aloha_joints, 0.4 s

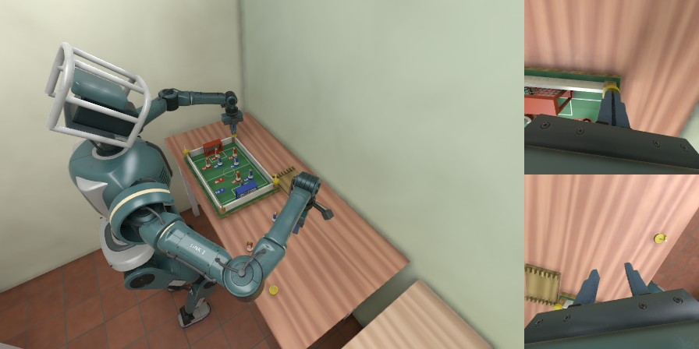R joints 90 67 -81 95 -89 99 -96, 461 -389 207, 0 0 -100, -84 -54 0, 46. L joints 86 39 -97 55 93 -81 98, 591 349 93, 0 0 -100, 99 -14 0, 3. Torso joints 390. Base. Camera 100 -703 925, 38 58 -72, 84 -54 1
[1.510, 0.688, -1.690, 0.967, 1.622, -1.418, 1.707, 0.03, 1.570, 1.175, -1.411, 1.650, -1.556, 1.726, -1.668, 0.42, 0.390, 0.000, 0.000, 0.000]

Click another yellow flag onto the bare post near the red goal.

[1.480, 0.673, -1.687, 0.934, 1.618, -1.395, 1.692, 0.00, 1.569, 1.167, -1.412, 1.643, -1.558, 1.726, -1.669, 0.42, 0.390, 0.000, 0.000, 0.000]
